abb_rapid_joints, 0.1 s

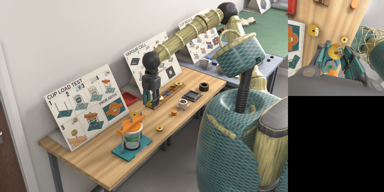R joints 134 24 69 121 -54 -71 -15, 508 58 171, 0 0 -100, -99 -16 0, 41. Torso joints 477. Camera -505 1040 1139, 61 -56 -55, -68 -73 -1
MoveAbsJ [134.2,23.6,69.3,121.1,-54.1,-70.9,-15.5], vmax, fine, tool0;
g_MoveTo 40.7;
Set_torso [477.4];

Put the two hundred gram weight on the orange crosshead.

MoveAbsJ [135.9,20.2,72.2,117.5,-50.2,-72.8,-15.1], vmax, fine, tool0;
g_MoveTo 31.5;
